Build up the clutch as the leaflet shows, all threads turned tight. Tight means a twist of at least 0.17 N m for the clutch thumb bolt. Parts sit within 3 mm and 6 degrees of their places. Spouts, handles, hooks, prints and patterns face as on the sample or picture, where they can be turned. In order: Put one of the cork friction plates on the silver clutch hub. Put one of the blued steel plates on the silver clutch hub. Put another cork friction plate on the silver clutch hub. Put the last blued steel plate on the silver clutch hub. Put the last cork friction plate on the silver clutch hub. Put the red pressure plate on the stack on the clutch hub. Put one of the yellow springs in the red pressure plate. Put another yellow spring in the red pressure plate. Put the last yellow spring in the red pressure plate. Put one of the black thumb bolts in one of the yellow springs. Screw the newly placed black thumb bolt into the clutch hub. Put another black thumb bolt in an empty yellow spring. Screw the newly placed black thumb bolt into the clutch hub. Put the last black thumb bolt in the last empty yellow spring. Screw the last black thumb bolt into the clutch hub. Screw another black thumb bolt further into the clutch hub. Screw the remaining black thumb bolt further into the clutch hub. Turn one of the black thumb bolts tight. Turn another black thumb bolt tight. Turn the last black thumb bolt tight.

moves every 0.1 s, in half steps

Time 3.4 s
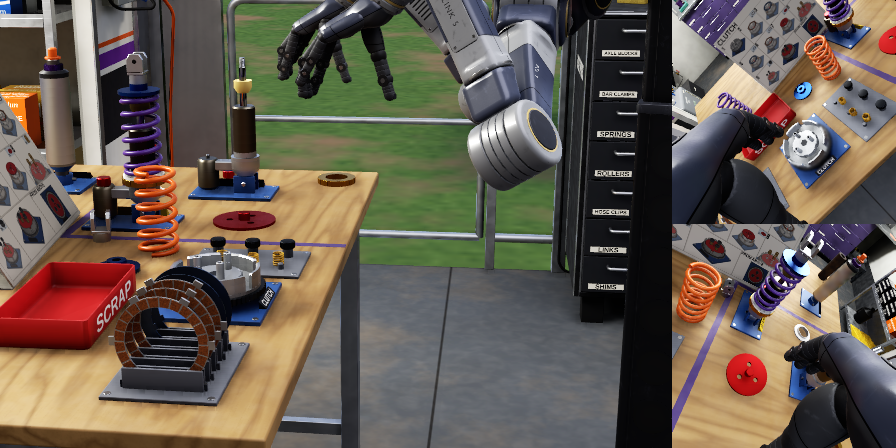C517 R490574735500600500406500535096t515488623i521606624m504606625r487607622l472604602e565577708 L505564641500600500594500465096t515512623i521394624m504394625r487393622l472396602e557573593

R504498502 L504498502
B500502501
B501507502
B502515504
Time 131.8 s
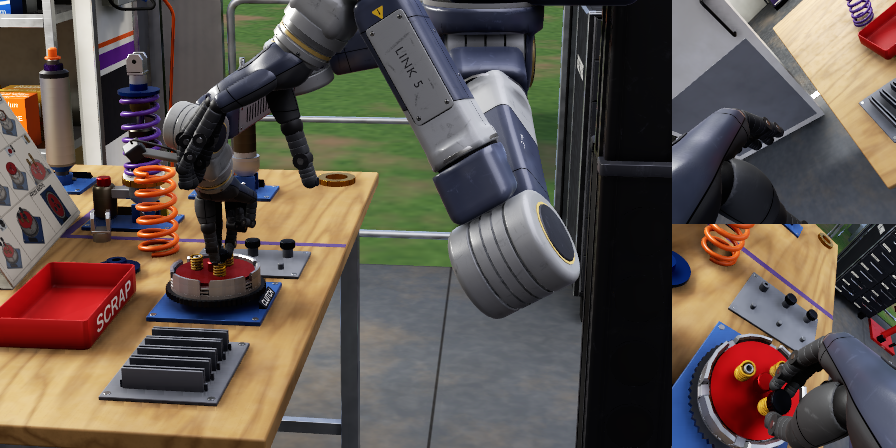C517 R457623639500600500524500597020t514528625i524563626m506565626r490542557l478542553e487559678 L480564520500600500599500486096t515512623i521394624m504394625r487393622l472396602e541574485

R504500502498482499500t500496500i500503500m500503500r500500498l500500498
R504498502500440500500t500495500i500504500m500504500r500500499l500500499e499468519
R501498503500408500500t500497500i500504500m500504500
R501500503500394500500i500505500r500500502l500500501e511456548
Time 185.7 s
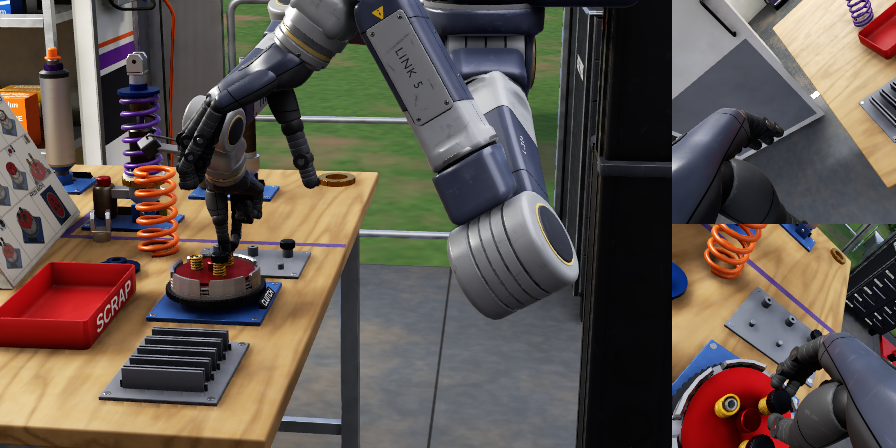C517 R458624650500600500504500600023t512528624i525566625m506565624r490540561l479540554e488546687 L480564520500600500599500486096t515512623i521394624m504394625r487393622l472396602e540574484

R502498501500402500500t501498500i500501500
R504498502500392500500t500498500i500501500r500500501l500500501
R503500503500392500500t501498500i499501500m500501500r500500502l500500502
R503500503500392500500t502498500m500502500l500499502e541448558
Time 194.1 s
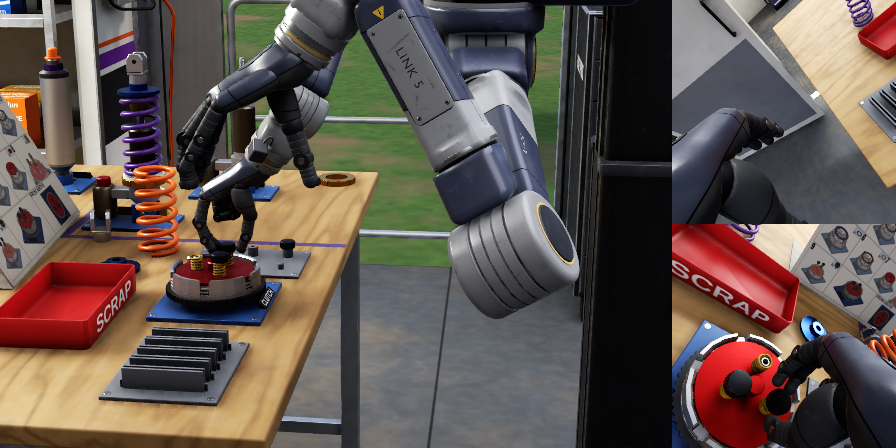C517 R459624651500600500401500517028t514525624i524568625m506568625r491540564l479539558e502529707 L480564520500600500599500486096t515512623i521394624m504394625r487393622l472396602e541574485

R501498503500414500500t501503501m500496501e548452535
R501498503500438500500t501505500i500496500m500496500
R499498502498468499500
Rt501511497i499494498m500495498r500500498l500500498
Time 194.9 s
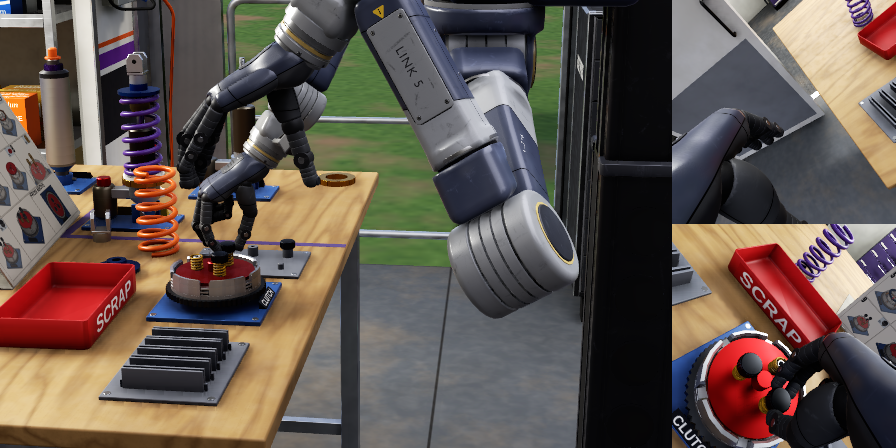C517 R459624651500600500402500479017t515531624i523564625m505563624r490540562l479540556e509522711 L480564520500600500599500486096t515512623i521394624m504394625r487393622l472396602e540574485

R500498500500524500500t502518494m500492497l501500498e489510495
R500498500500548500500t502517495i499491498m500493498r500500497l500500498
R500498500500576500500t502513496i499493498m501496499l500500498e462546476
R500498500499600502500r500501497l500500498e445554456
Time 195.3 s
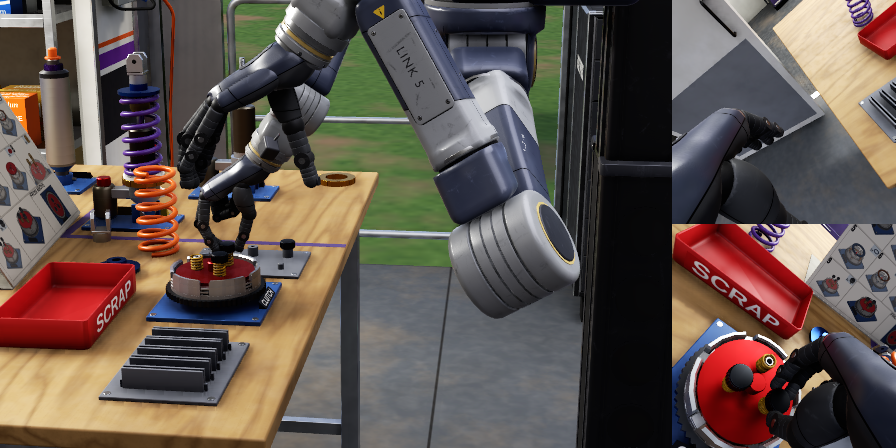C517 R459624651500600499403500523017t514530624i524563625m506562625r490540559l479540554e505527709 L480564520500600500599500486096t515512623i521394624m504394625r487393622l472396602e540574485

R500498500501608503500t503511497i499495498m500497499l500501498e437554442
R498498499502610501500t503509498i499496499m500498500r500501498l500501498
R498498499500612500500t503508498i500497499m500499499r500501498e450556436
R500498500500610500500r500501499l500501499
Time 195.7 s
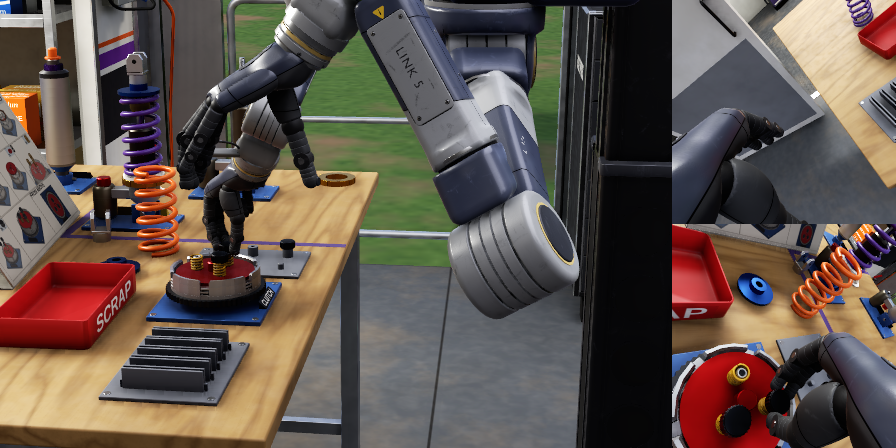C517 R459624651500600499451501587018t513529624i524563625m506562625r490541557l478541552e493540697 L480564520500600500599500486096t515512623i521394624m504394625r487393622l472396602e540574485

R500498500502610501500t504508498i500498499m500499499r500501499e471552445
R498498499502608501500t503506499m500499500
R500498500500588500500t501502500i500499500m500499500e486526466
R502498501500558500500t499499500i500501500m500499500r500499500l500499500e489496478
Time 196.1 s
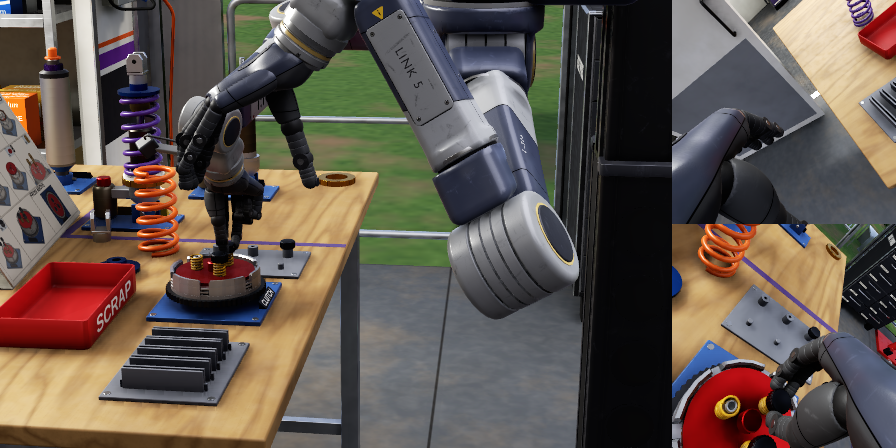C517 R458624650500600500520500598019t514530624i524563625m506564625r490542556l478542551e488549687 L479564520500600500599500486096t515512623i521394624m504394625r487393622l472396602e541574485

R502498501500510500500t499497500i500502500m500501499
R502500501500464500500t500496500i500504500m500502499e500480504
R501500503500426500500t500496500m500503499
R501498503500402500500
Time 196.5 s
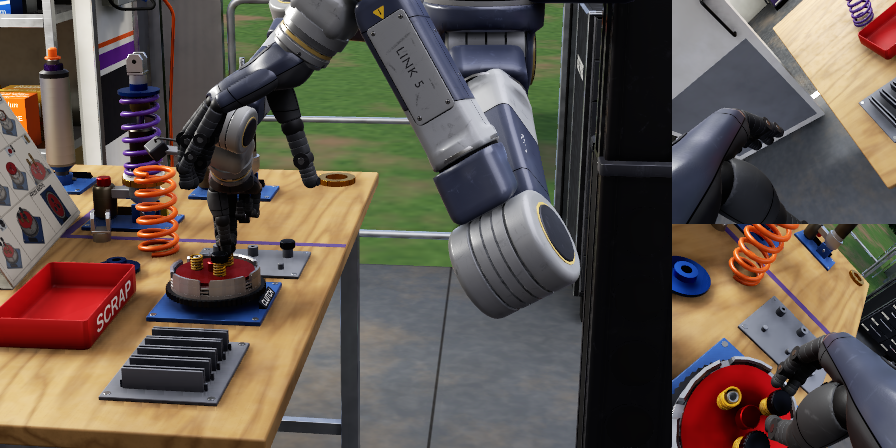C517 R458624650500600500485500599026t513525624i524567625m506567624r490541556l478541551e488544688 L480564520500600500599500486096t515512623i521394624m504394625r487393622l472396602e541574485

R504500502500392500500i500501500r500500502l501500501
R504500502500390500500t501500500i500501500m500501501r500499503e533454557
R503498503498392499500m500501501r500499507l501499505e542448556
R503498503498392499500t502500500l500499504e554446563
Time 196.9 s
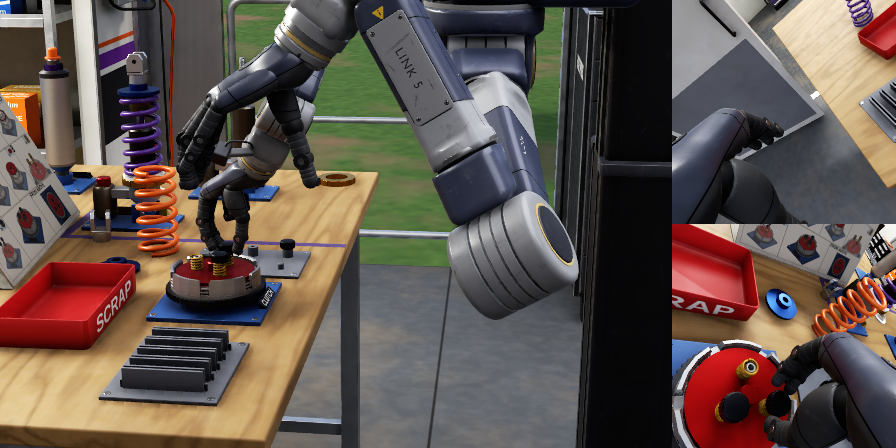C517 R458624651500600500417500555028t514525624i524568625m506568625r490540561l479540554e495535700 L480564520500600500599500486096t515512623i521394624m504394625r487393622l472396602e540574484

R504498502500392500500e559444561
R504500502500396500500t501504500i500496500m500496500r500501504l500499504e557444550
R501500503500414500500t500505500m500495500
R501498503498442499500i500496500m500495500
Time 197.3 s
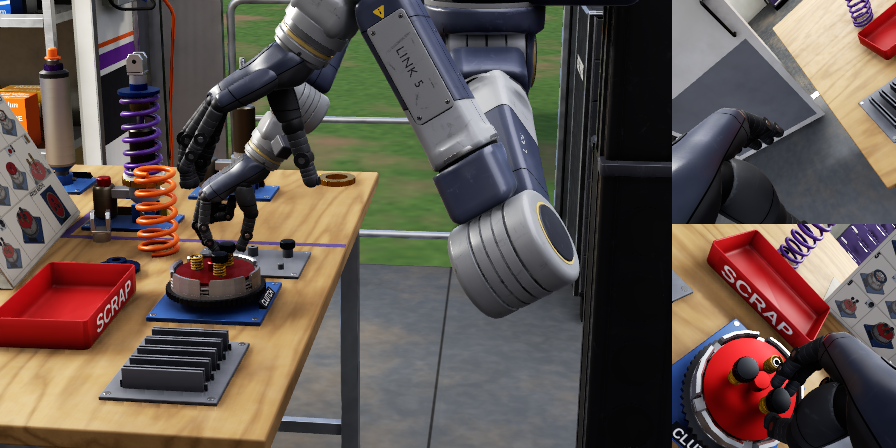C517 R459624651500600501401500488022t515528624i524565625m506565625r490540566l478539559e507523710 L480564520500600500599500486096t515512623i521394624m504394625r487393622l472396602e540574485

R499498502497490501500t500502500i499499500m500499500
R500498500499538502500t501512496i499494498m500495497r500500498l501501499e486522497
R500498500500576500500t503522492i498489496m500490495r500500497l501501497e459542472
R499500497500600500500t503523492e441552454
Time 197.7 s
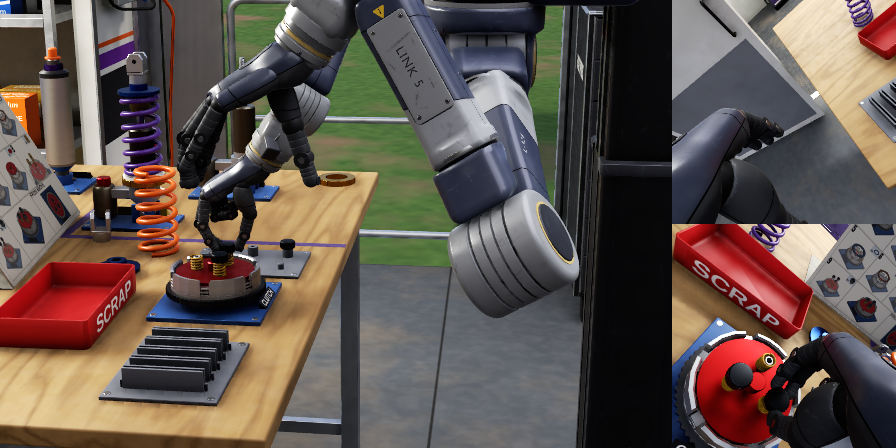C517 R459624651501600500402501522016t514531623i524563625m506562624r490541564l479540557e505527709 L480564521500600500599500486096t515512623i521394624m504394625r487393622l472396602e540574485

R499498497499610502500i498489497m499491497r500500497l501500497
R498496499501612503500t505521493r500500497e443558438
R498498499502612501500t506520494i498491498m500493498l500500498
R498498499502612501500t506518494i499492498m500495498r499500497l500500498e460554438
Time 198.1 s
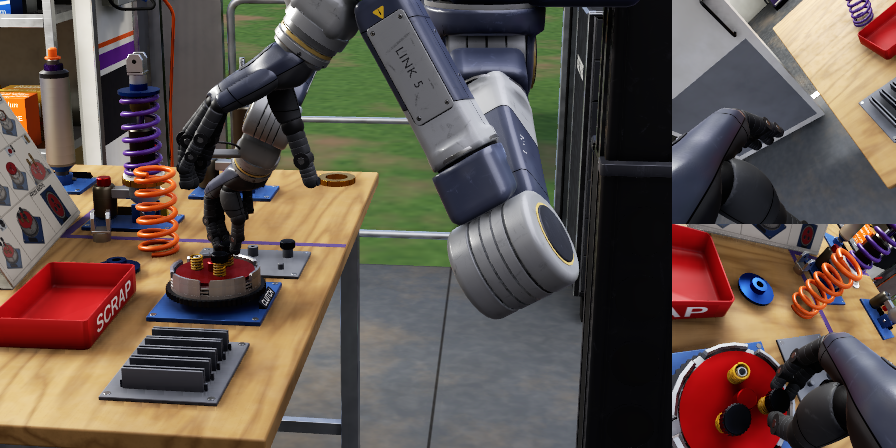C517 R459624651500600500451500587016t513531624i523563625m506561624r491540561l479540555e493540697 L480564520500600500599500486096t515512623i521394624m504394625r487393622l472396602e540574484

R498498499499612502500t505515496i499494498m500496499l500500498
R498498499499608502500t504510498i499496499m500498499r500500498e480544455
R497498501502588501500t501503499i499498499m500499499r500500501l500500501e485526463
R497498501502560501500t500499500i500501500m501500500e487500473
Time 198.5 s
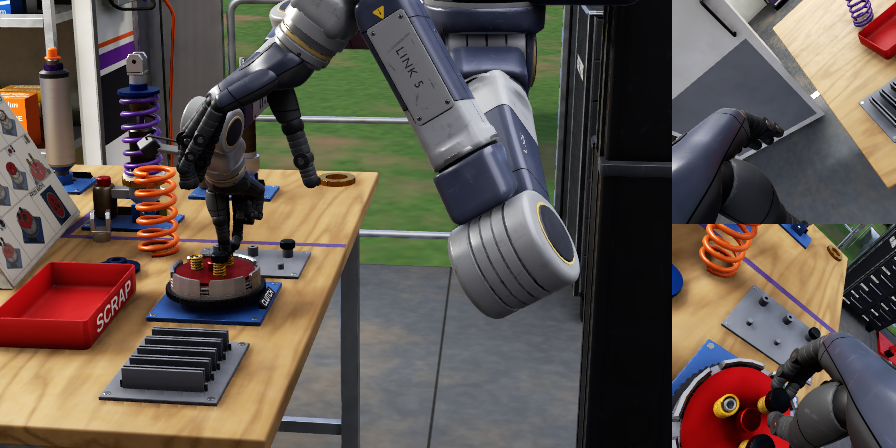C517 R459624650500600500519500598018t512530624i523564625m506562624r490540560l479540554e488549687 L480564520500600500599500486096t515512623i521394624m504394625r487393622l472396602e540574485

R499498502500512500500t500498500i500502500m500501500r500500502
R499498502500466500500t501497500i500503500m500503500e500478504
R501498503500428500500t501497500i500504500m500503500e506466518
R502500501500402500500t500497500i500502500
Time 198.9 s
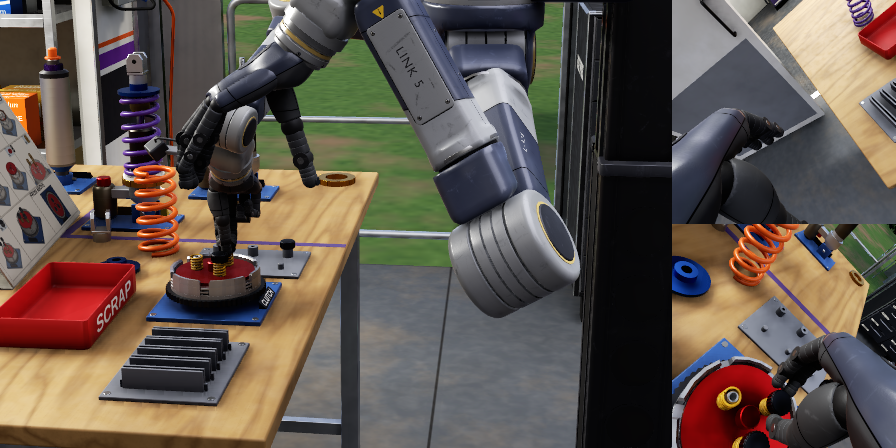C517 R458624650500600500485500599025t513527624i523567625m506566625r490540561l479540555e488543688 L480564520500600500599500486096t515512623i521394624m504394625r487393622l472396602e541574485

R504500502500392500500t500498500i500501500m500502500l501500501
R504498502498392499500t501499500m500502500r500500502l500500502
R503498503498392499500t502499500i500501500r500501503e543452559
R503500503500392500500r500501503l500500502e549442559
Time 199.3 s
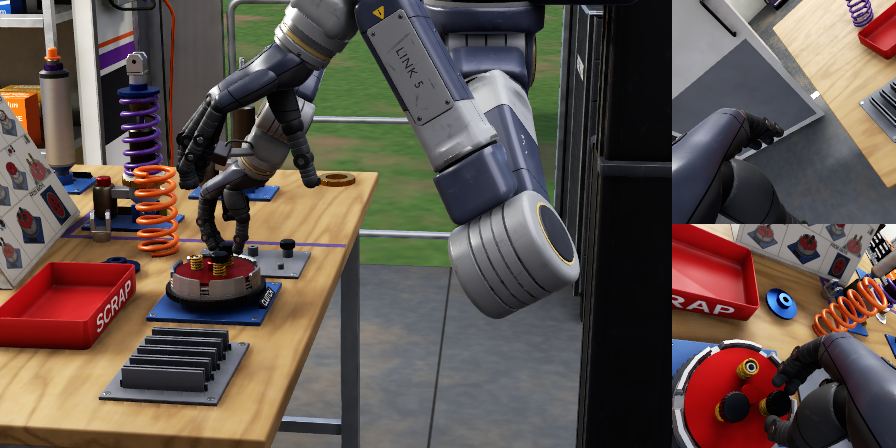C517 R458624651500600500417500555028t514525624i523568625m506568625r490541563l478540556e495534700 L480564520500600500599500486096t515512623i521394624m504394625r487393622l472396602e541574485

R504500502500392500500m500501500r500500502l500500502
R502498501500396500500t501504500i500496500m500497500r500499502l500499503e560448553
R501498503498414499500m500496500
R501498503498442499500i500495500
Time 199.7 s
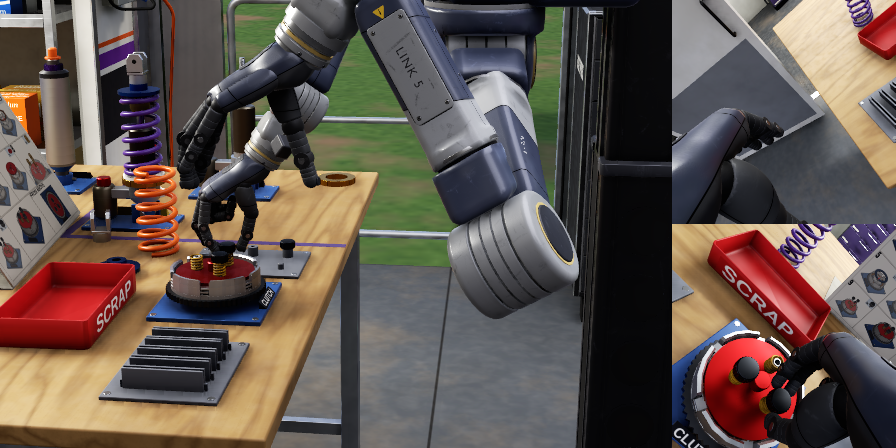C517 R459624651501600500401501488022t515528624i524566625m506565625r490540566l478539559e507523710 L480564520500600500599500486096t515512623i521394624m504394625r487393622l472396602e540574484

R499498502499490502500t500501500i500499500m500500501e516514519
R499498502499538502500t501505499i500497499m500498499l501501499
R500500500497576501500t502515495i499493497m500494497r500500498l501501498e466558482
R500500500500600500500t502521493i499490497m500491496r500500497l501501497
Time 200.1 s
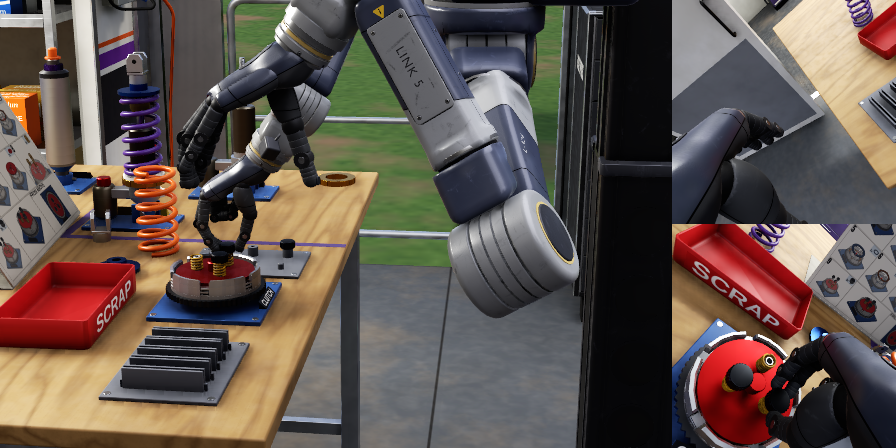C517 R459624651500600499403500522018t514530623i524564625m506563624r490540565l479539558e506530711 L480564521500600500599500486096t515512623i521394624m504394625r487393622l472396602e540574485

R498498499500610500500t503522493i498489497m500491497e436564439
R498498499502612501500t504525491i498488496m500491496r500500497l500500498e438554431
R498498499502610501500t505526490i498488496r500500497l500500498e445542428
R498498499502610501500t506523492i498490497m500493497l500500498e456540432
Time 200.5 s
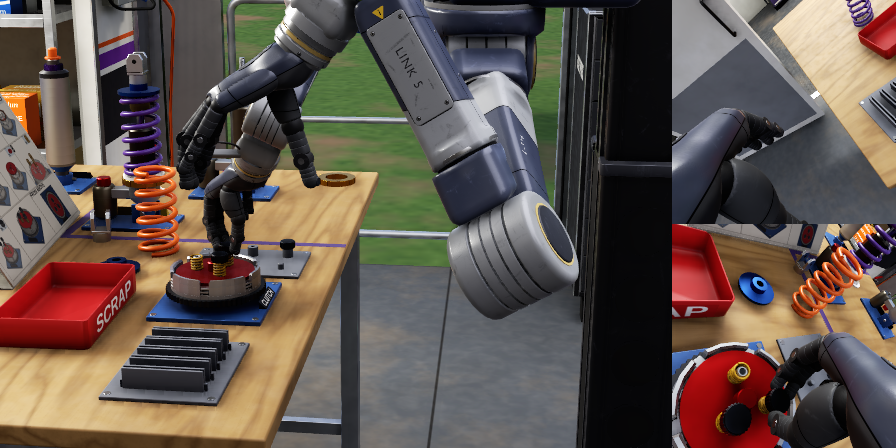C517 R459624651500600500451501587016t512531623i524563625m506562624r491540561l479540555e494542697 L480564520500600500599500486096t515512623i521394624m504394625r487393622l472396602e540574484

R498498499501612503500t506519493i498492497m499494497r500500497l500501498
R497498501501608503500t505514496i499494498m500496498e479542452
R497498501500588500500t501505499i500497499m500498499r500501500l500500501e485522463
R499498502500560500500t499499500i501500500m501500500r500500502
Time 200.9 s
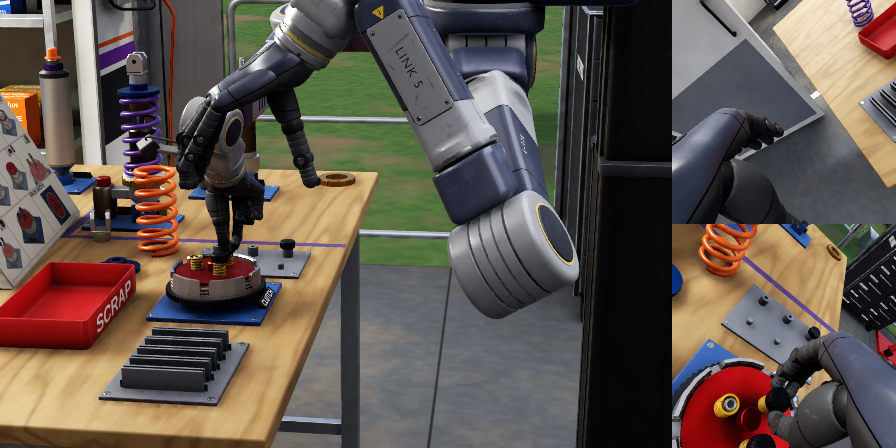C517 R459624650500600500519500598018t512531623i524564625m506563624r491540560l479540554e489550687 L480564520500600500599500486096t515512623i521394624m504394625r487393622l472396602e540574485

R499498502500512500500t500498500i500501500m500501500
R499498502500464500500t501497500i500503500m500503500e500480506
R499498502499426502500
R501498503499402502500e514458534
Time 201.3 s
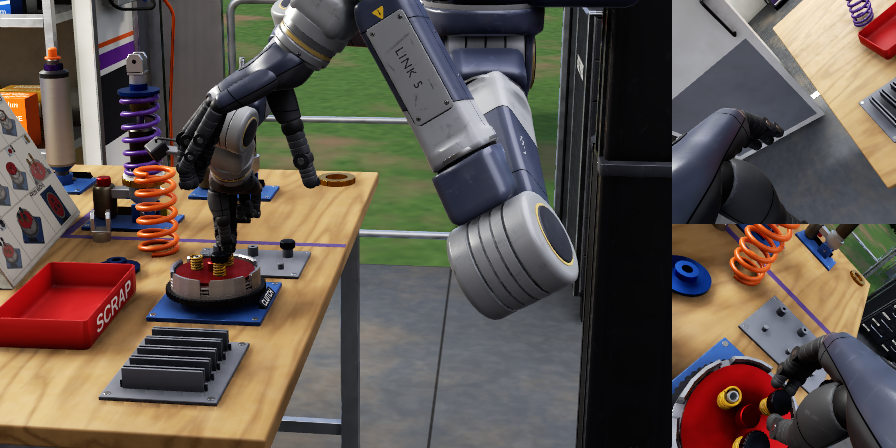C517 R458624650500600500485500599024t512527624i524566625m506566624r491540561l479540555e489547689 L480564520500600500599500486096t515512623i521394624m504394625r487393622l472396602e540574484

R504500502500394500500t500499500r500500501
R504500502500392500500t501498500i500501500m500501500r500500502l500500502e531448552
R503500503500392500500e539440557
R503498503501392498500t502499501m500502501r500500502
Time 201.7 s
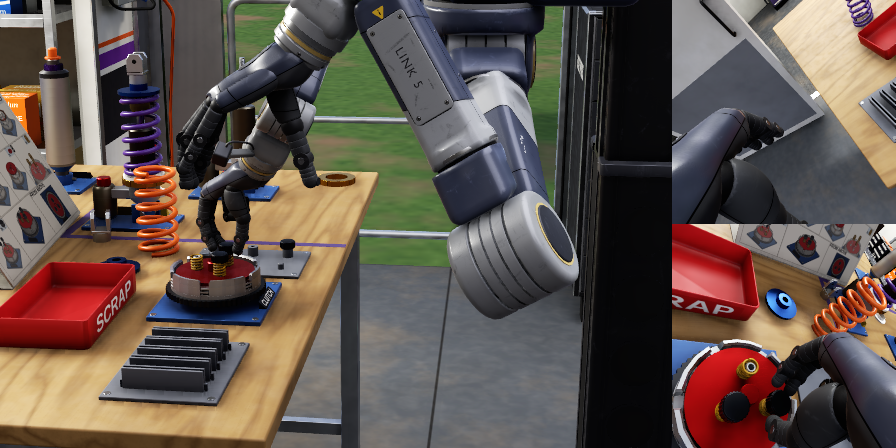C517 R458624651500600500417500555026t513526624i524567625m506567624r491540563l478540557e495536700 L480564520500600500599500486096t515512623i521394624m504394625r487393622l472396602e540574485

R502498501500392500500t502499501i500501501r499500502l500500502e559444561
R504500502498394499500t502503501i500497501m500498501r499501503l500499502
R503498503498414499500t501505500i500496500m500496500e549450533
R501498503497438501500i500495500m500495500
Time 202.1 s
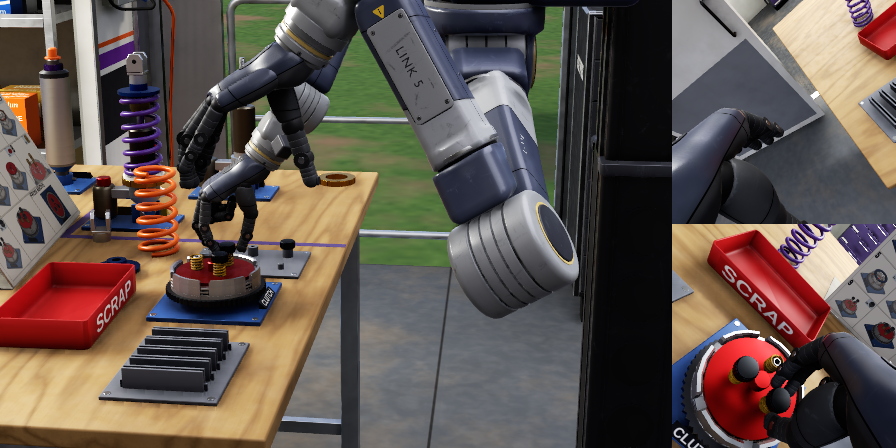C517 R459624651500600500401500487022t515529625i524565626m506565625r490540566l478539559e507524711 L480564520500600500599500486096t515512623i521394624m504394625r487393622l472396602e540574484

R499498502499468502500t501508498i499496499m500497499r500500499l501500500
Rt501514496i498492498m500495498r500500497l501501498
R499498502498500499500t501517494i498491497m500494497
Rt501515495i499492497r500500497l501500497
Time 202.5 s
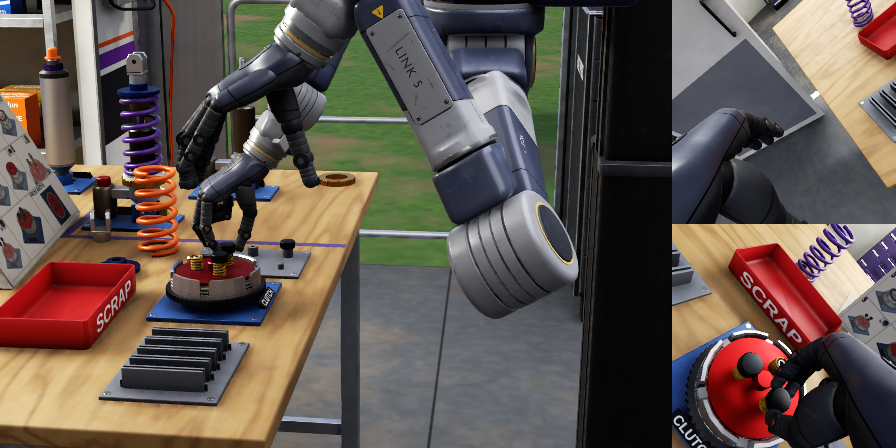C517 R459624651500600500402500478017t515531624i523564625m506563624r490540563l479540557e509522712 L480564520500600500599500486096t515512623i521394624m504394625r487393622l472396602e540574484

Ri499491498m500494498r500500497l501500498
R500498500500504500500t501514496l500500498
R500498500500524500500i499492498r500500497l500500498
R500498500500548500500t501513496m499495498l500500498e480530492
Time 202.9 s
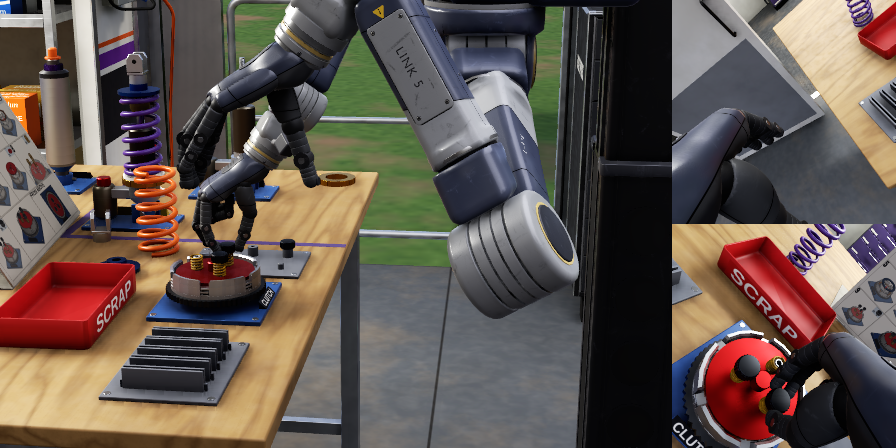C517 R459624651500600499400500491017t515531624i524563626m507563624r490540560l479540555e509523711 L480564520500600500599500486096t515512623i521394624m504394625r487393622l472396602e540574484

R500498500502576501500t501511497i499495498m499497499r500501497l500501498e459542474
R500498500502598501500t501509498i499496499m500498499r500501497l500501498e443556455
R500498500501608503500t501508498i499497499l500501498e439562443
R500498500501610503500t502508498m500499500r500501498l500501498e442556435
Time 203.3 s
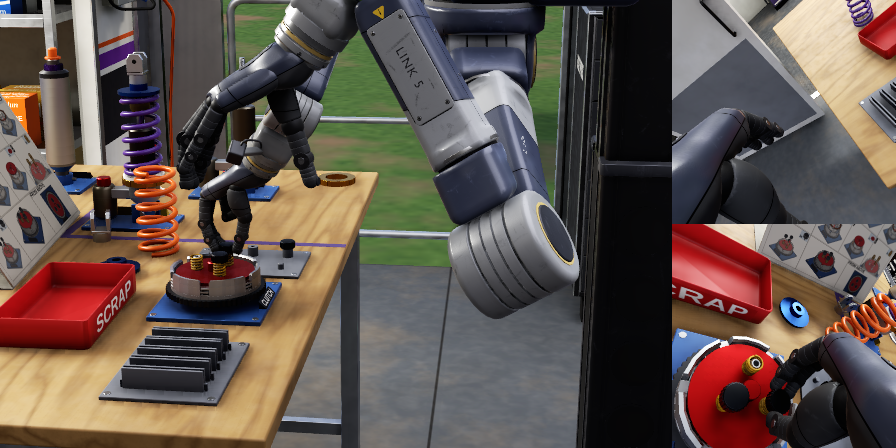C517 R459624651500600500420500560018t514530624i524563625m506563624r490541557l478541552e498534703 L480564520500600500599500486096t515512623i521394624m504394625r487393622l472396602e540574485

R500498500500610500500
R500498500500610500500t503507498i499498499r500502499e463558442
R500498500500610500500e471550445
R500498500502608501500r500501501l501500501e479542452
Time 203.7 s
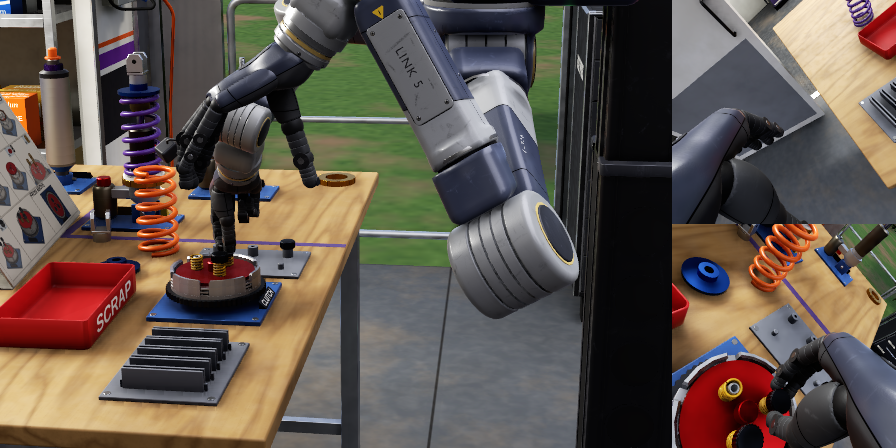C517 R458624650500600500490500600018t514530624i523563625m506564625r490543556l478542551e490546691 L480564520500600500599500486096t515512623i521394624m504394625r487393622l472396602e540574485

R502498501500588500500t503509498i500496499m500497499e483516463
R501498503500562500500t503511497i500495498m500496498r499500500e484490470
R499498502500534500500t503512497i499494498l500500499
hold
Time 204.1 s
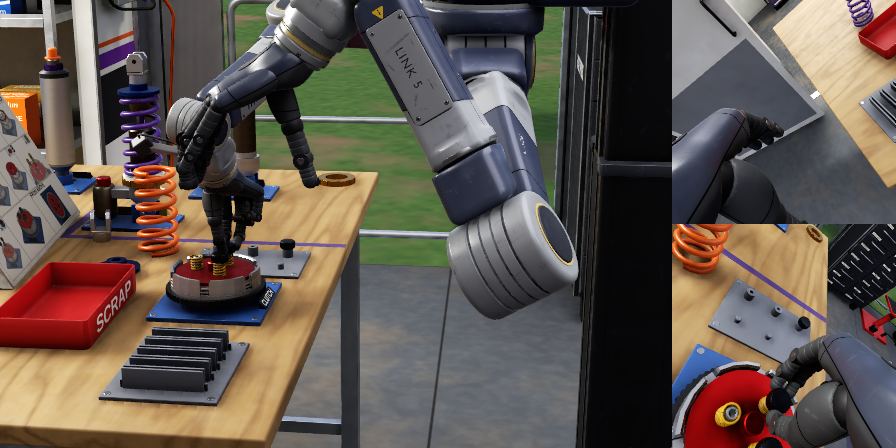C517 R458624650500600500530500595017t514531624i524563625m506564625r490543557l478542551e487547685 L480564520500600500599500486096t515512623i521394624m504394625r487393622l472396602e540574484

Rt503512497m500495498r500500499
Rt503513497i499494499m500494498
Rt503510497i499495499m500496498
Rt501503499i500498499m500499499
Rt500499500i500501500m500501500
R501498503500498500500t500498500i500502500m500502500
R502498501500496500500t500497500i500504500m500503500
